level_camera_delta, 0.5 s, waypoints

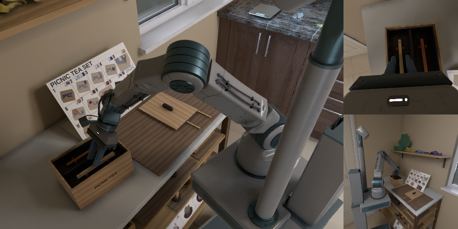R -292 741 583, -42 82 -39, -68 -1 73, 27. Base. Camera 892, -2 68 73, 100 3 0

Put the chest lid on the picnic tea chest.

R553480584495535507503 B500500500
